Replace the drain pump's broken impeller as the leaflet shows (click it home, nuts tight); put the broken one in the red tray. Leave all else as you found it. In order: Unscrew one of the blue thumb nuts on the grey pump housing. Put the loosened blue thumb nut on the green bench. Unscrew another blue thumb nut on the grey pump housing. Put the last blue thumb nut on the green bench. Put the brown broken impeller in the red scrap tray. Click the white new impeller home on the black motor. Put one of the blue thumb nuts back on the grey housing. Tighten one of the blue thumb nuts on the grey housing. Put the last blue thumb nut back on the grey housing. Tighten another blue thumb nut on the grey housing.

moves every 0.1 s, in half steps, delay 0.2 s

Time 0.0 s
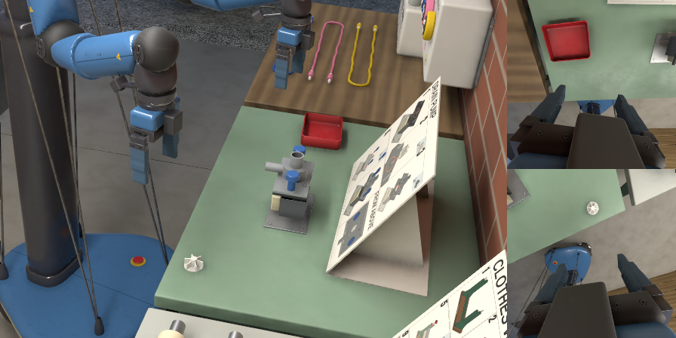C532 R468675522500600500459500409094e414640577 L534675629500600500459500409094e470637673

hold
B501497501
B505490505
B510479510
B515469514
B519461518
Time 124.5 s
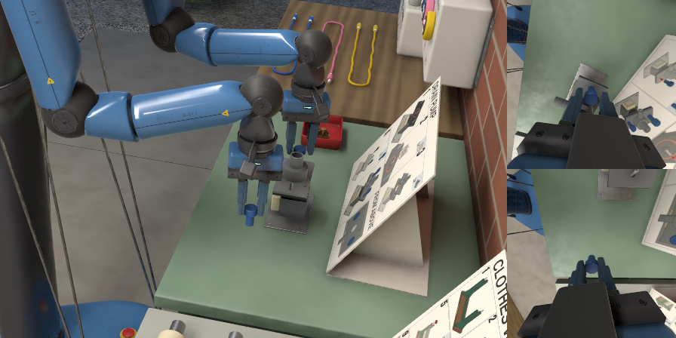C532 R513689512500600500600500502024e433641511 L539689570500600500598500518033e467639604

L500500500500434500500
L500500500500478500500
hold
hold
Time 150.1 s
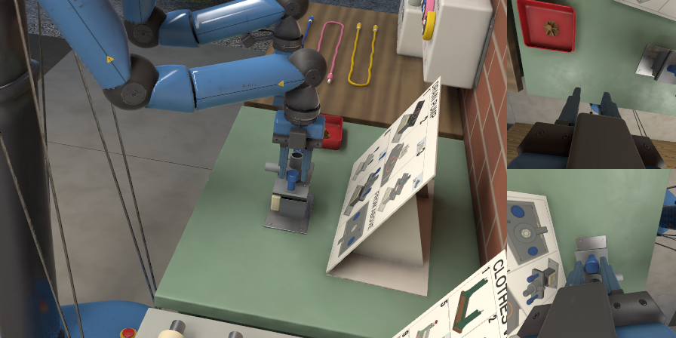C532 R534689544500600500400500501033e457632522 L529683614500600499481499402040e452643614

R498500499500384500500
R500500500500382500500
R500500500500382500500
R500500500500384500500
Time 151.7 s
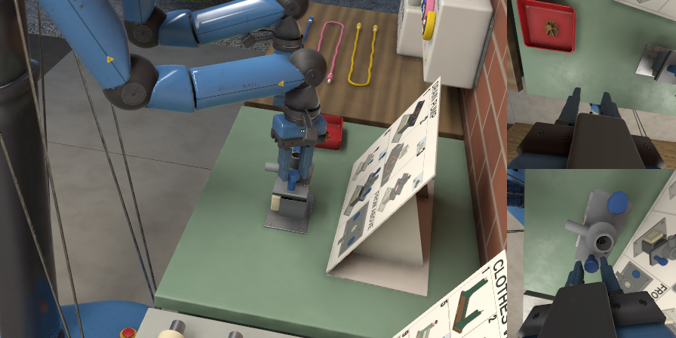C532 R534689544500600500590500543033e457632522 L529683614500600499481499402040e452643614

R500500500500384500500
R500500500500392500500
R500498500500434500500
R500498500500478500500
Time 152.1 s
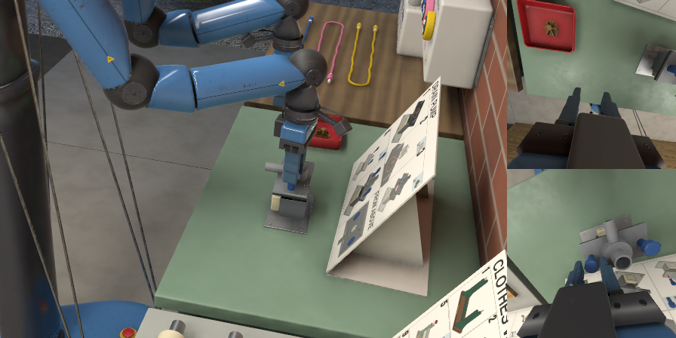C532 R534689544500600500522500598033e457632522 L529683614500600499481499402040e452643614

hold
hold
R497500501500504500484
R497500501500516500500
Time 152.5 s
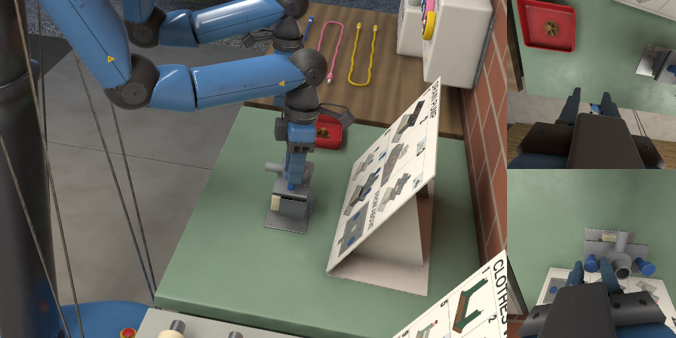C532 R534689544500600500492500600033e457632522 L529683614500600499481499402040e452643614

R500500500500556500500
R500500500500596500500
R500500500500612500500
R500498500498616499500
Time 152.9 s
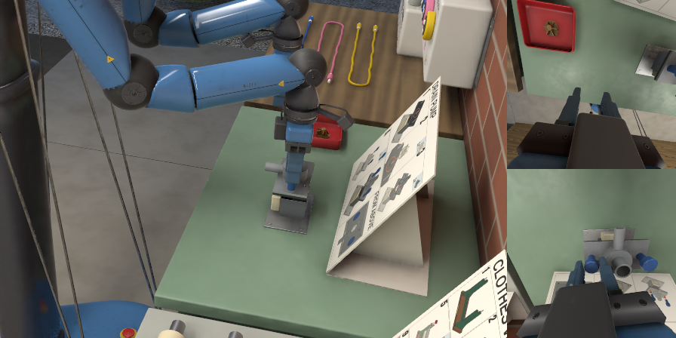C532 R534689544500600500513500599026e457632522 L529683614500600499481499402040e452643614

R500500500498616499500
R500500500500618500500
R500500500500618500500
R500500500500616500500
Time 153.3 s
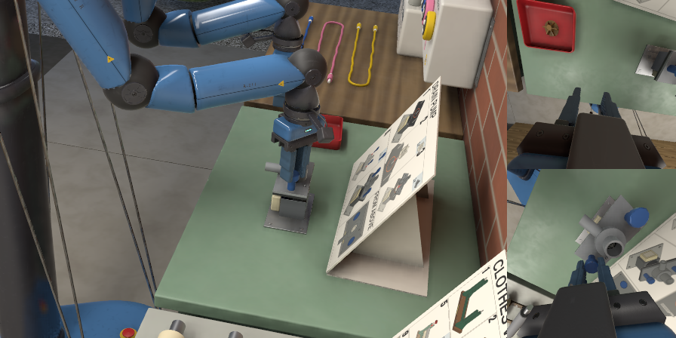C532 R534689544500600500585500553024e457632522 L529683614500600499481499402040e452643614

R500500500500616500500
R500500500500616500500
R500500500500616500500
R500500500500616500500
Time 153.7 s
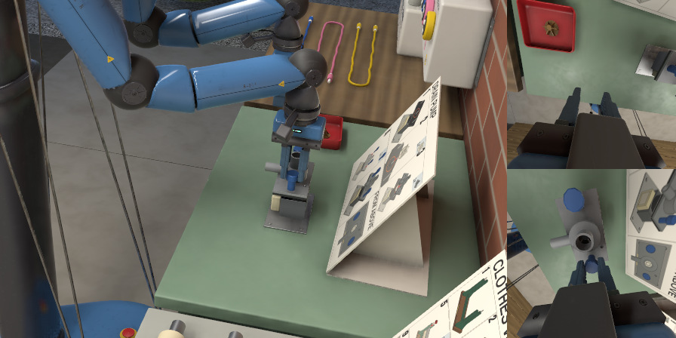C532 R534689544500600500594500467024e457632522 L529683614500600499481499402040e452643614

R500500500500616500500
R500500500500618500500
R500500500500618500500
R500498500498616499500
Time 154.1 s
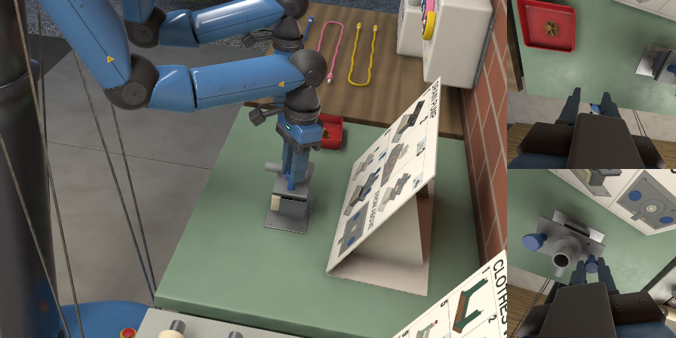C532 R534689544500600500533500406024e457632522 L529683614500600499481499402040e452643614

R500498500498616499500
R500500500500616500500
R500500500500616500500
R500500500500616500500
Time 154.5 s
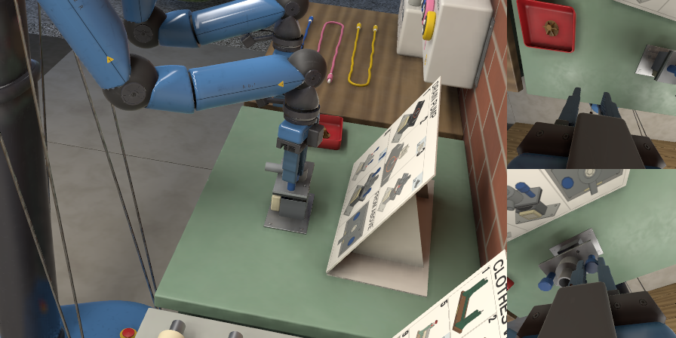C532 R534689544500600500456500410024e457632522 L529683614500600499481499402040e452643614

R500500500500618500500
R500500500500618500500
R500500500500616500500
R500500500500616500500
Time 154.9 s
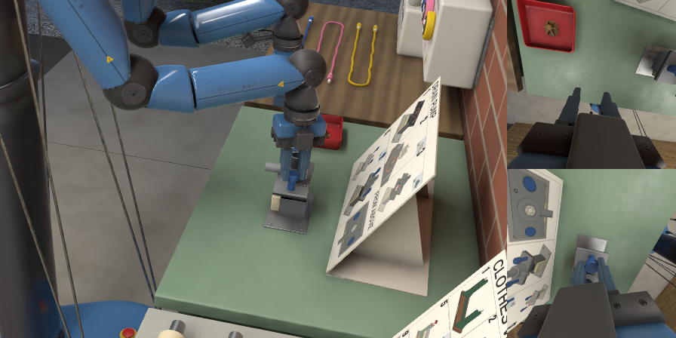C532 R534689544500600500401500490024e457632522 L529683614500600499481499402040e452643614

R500500500500616500500
R500500500500608500500
R500500500500568500500
hold
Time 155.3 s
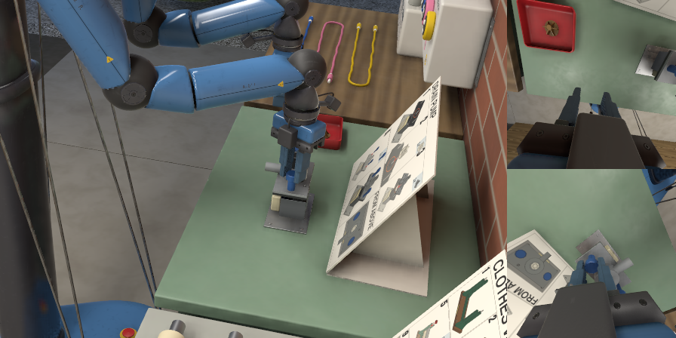C532 R534689544500600500430500571024e457632522 L529683614500600499481499402040e452643614

R500498500500504500500
hold
hold
R500500500500496500510
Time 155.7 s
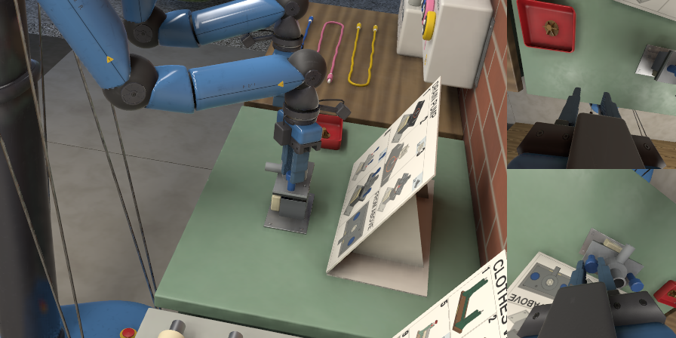C532 R534689544500600500454500589024e457632522 L529683614500600499481499402040e452643614

R500500500500484500509
R500500500500444500500
R500500500500404500500
R500500500500386500500
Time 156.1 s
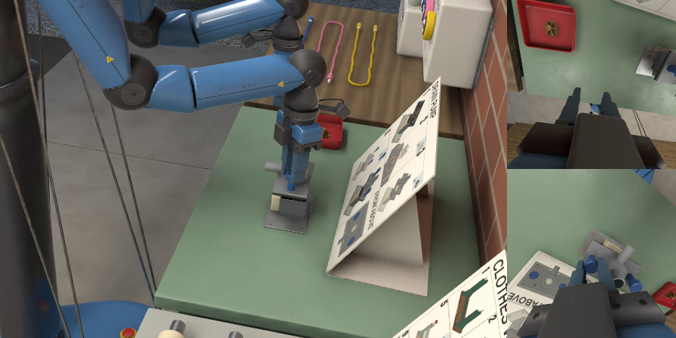C532 R534689544500600500450500586024e457632522 L529683614500600499481499402040e452643614

R500500500500384500500
R500500500500384500500
R500500500500382500500
R500498500500382500500
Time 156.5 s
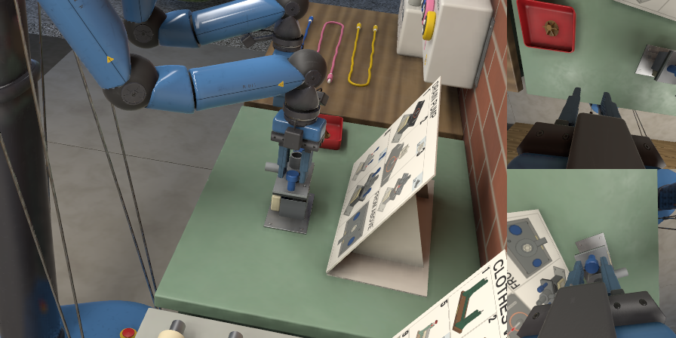C532 R534689544500600500403500523033e457632522 L529683614500600499481499402040e452643614

R500498500500384500500
R500500500500384500500
R498500499500384500500
R498500499500384500500
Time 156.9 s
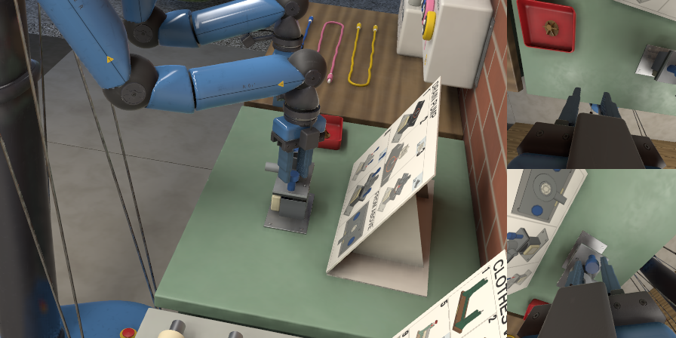C532 R534689544500600500422500438033e457632522 L529683614500600499481499402040e452643614

R500500500500384500500
R500500500500384500500
R500498500500384500500
R500498500500384500500
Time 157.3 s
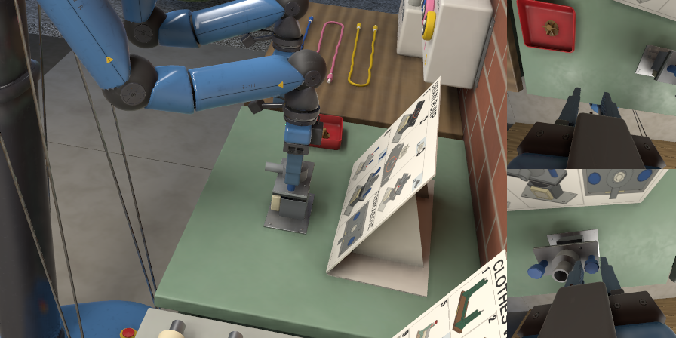C532 R534689544500600500499500400033e457632522 L529683614500600499481499402040e452643614

R500500500500382500500
R500500500498382499500
R500500500498384499500
R497500501500384500500
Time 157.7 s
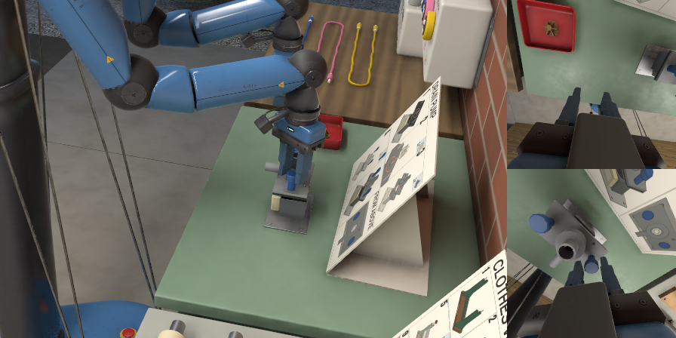C532 R534689544500600501578501438033e457632522 L529683614500600499481499402040e452643614

R500498500500384500500
R500498500500384500500
R500500500500384500500
R500500500500384500500
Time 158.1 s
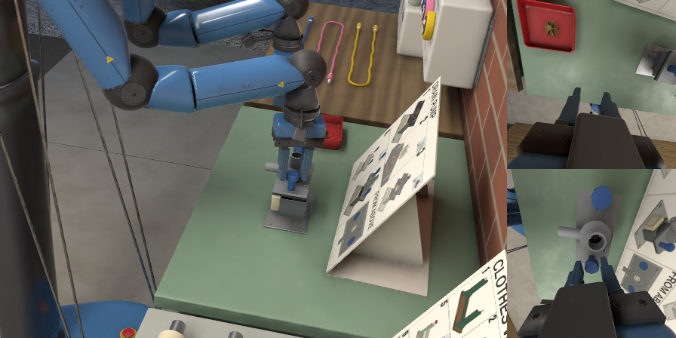C532 R534689544500600500597500522033e457632522 L529683614500600499481499402040e452643614

R500500500500382500500
R500500500500382500500
R500498500500392500500
R500498500500434500500
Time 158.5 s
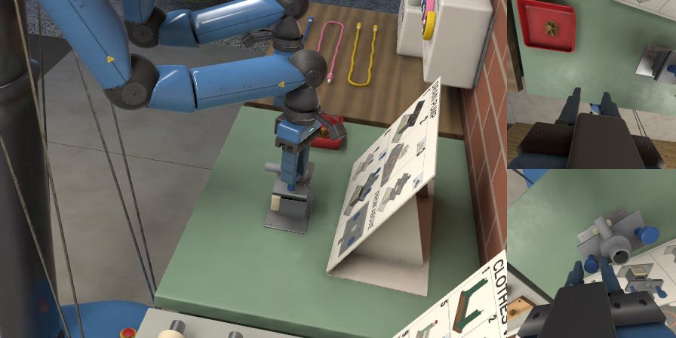C532 R534689544500600500543500590033e457632522 L529683614500600499481499402040e452643614

R498500499500478500500
hold
hold
R499498502500504500481
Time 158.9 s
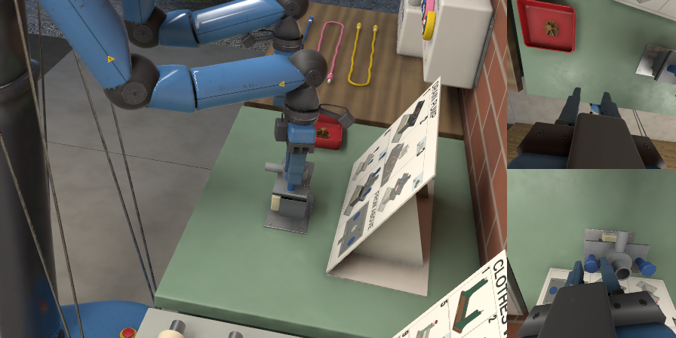C532 R534689544500600500492500600033e457632522 L529683614500600499481499402040e452643614

R499498502500516500500
R500500500500556500500
R500500500500596500500
R500498500500612500500
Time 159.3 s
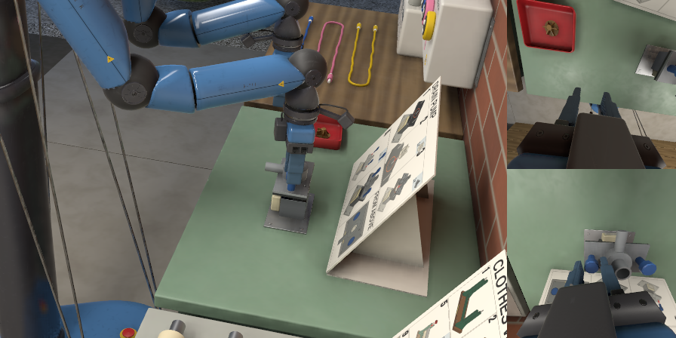C532 R534689544500600500495500600033e457632522 L529683614500600499481499402040e452643614

R500498500500616500500
R500498500498616499500
R500496500498616499500
R500496500500618500500
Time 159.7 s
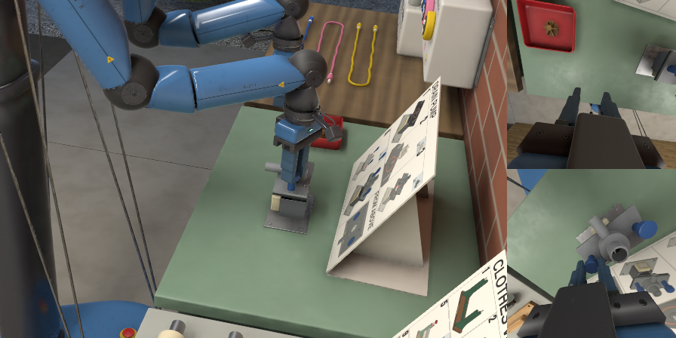C532 R534689544500600500571500571025e457632522 L529683614500600499481499402040e452643614

R500496500500618500500
R500494500500616500500
R500494500500616500500
R500494500500616500500
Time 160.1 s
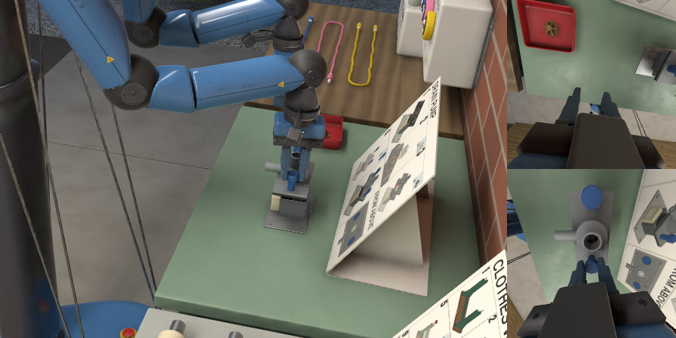C532 R534689544500600500599500488025e457632522 L529683614500600499481499402040e452643614

R500494500500616500500
R500494500500618500500
R500494500500616500500
R500494500500616500500
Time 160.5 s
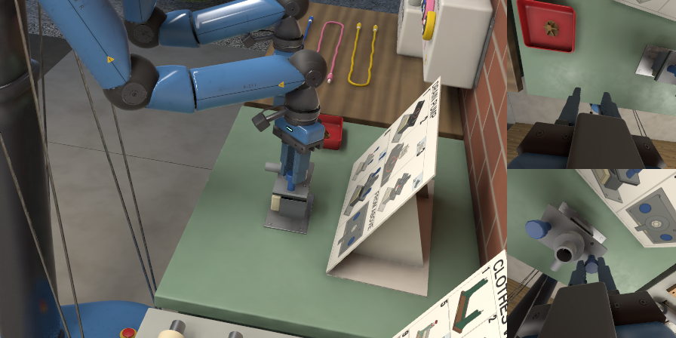C532 R534689544500600500562500422025e457632522 L529683614500600499481499402040e452643614

R500494500500618500500
R500494500500620500500
R500496500498620499500
R499498502498620499500
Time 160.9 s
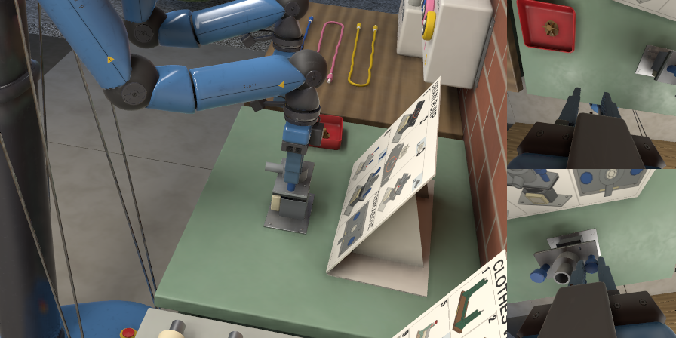C532 R534689544500600500468500405025e457632522 L529683614500600499481499402040e452643614

R499500502501620498500
R499502502501618498500
R499502502500618500500
R499504502500620500500
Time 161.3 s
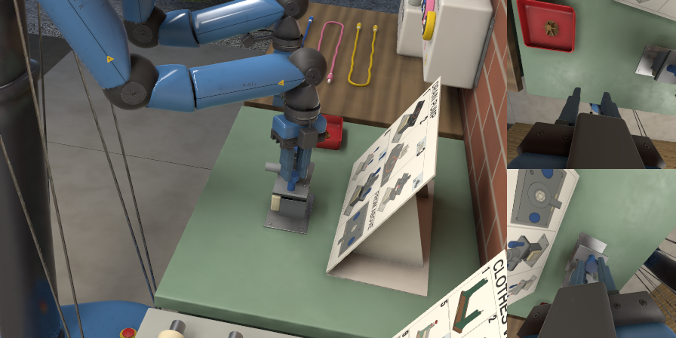C532 R534689544500600500410500456024e457632522 L529683614500600499481499402040e452643614

R500504500500620500500
R500506500500618500500
R498506499500610500500
R497506498500570500500
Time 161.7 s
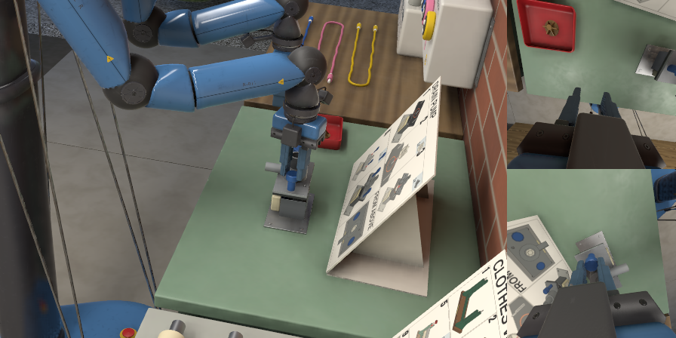C532 R534688544500600500415500553024e457632523 L529683614500600499481499402040e452643614

hold
hold
hold
R497508498499502502517
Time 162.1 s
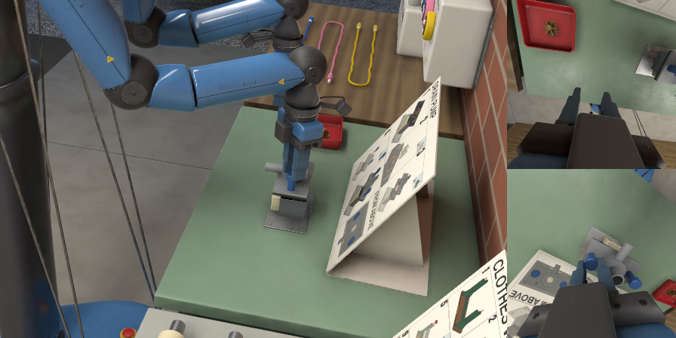C532 R534688544501600500453500588023e457632523 L529683614500600499481499402040e452643614

hold
hold
hold
R498504499
hold
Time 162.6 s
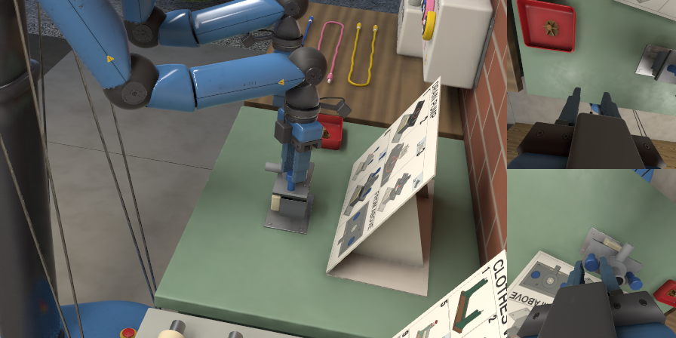C532 R534689544500600500454500589038e457632522 L529683614500600499481499402040e452643614

R497490501
R497474501
R498462499500496500500
R496458495500490500500
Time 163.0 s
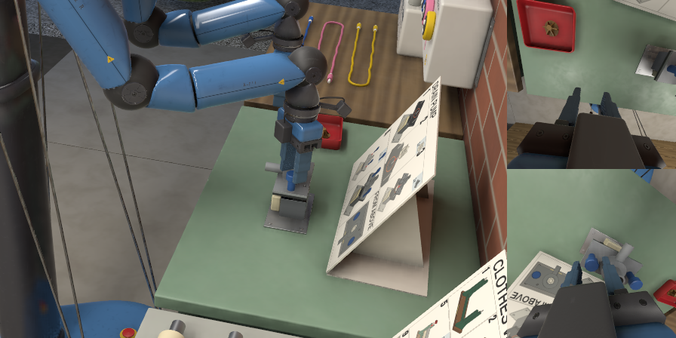C532 R534687544500600500454500589040e457632522 L529683614500600499481499402040e452643614

R491466485500476500500
R484482476500456500500
R479496466500436500500
R472502457499422502500
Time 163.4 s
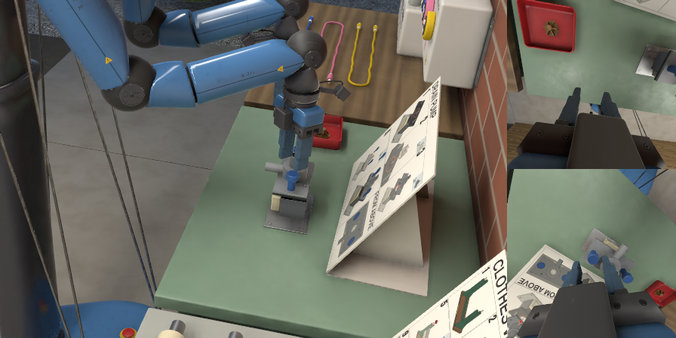C532 R532679542501600500442501581040e456633522 L529683614500600499481499402040e452643614

R467504454499414502500
R468504452500410500500
R467506451500410500500
R468506452499410502500
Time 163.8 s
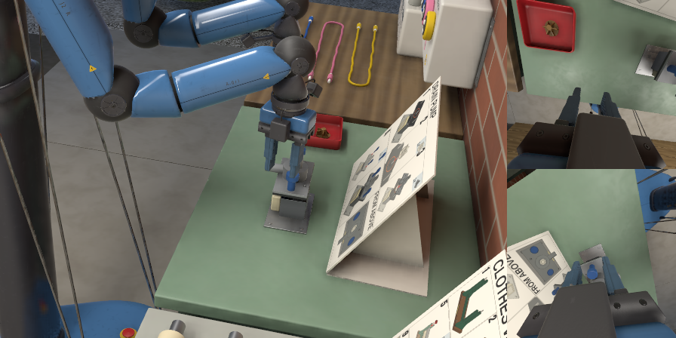C532 R526680533501600500406501533040e450636518 L529683614500600499481499402040e452643614

R468504452499408502500
R468504452500408500500
R468506452500410500500
R468506452499410502500
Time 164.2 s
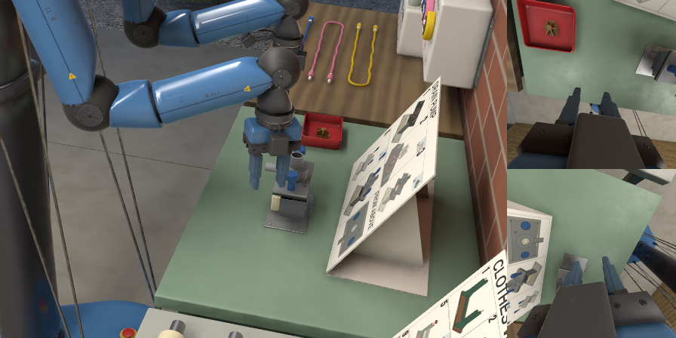C532 R519681522501600500407501464040e442639514 L529683614500600499481499402040e452643614

R469504455499412502500
R471504456500418500500
R475504464500430500500
R481502474499448502500
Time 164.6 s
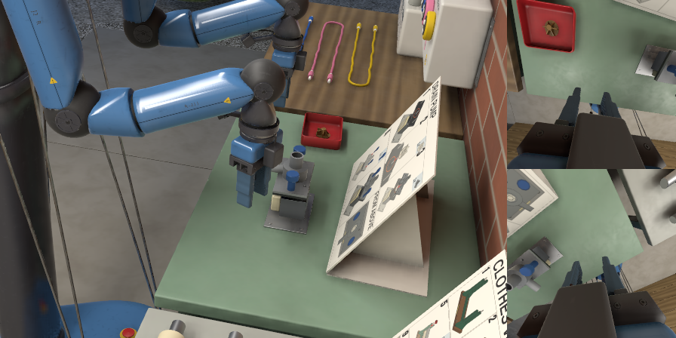C532 R512682511500600501450501414040e435641511 L529683614500600499481499402040e452643614

R489500484497470501500
R497500493498488499500
R500500500500498500500
hold
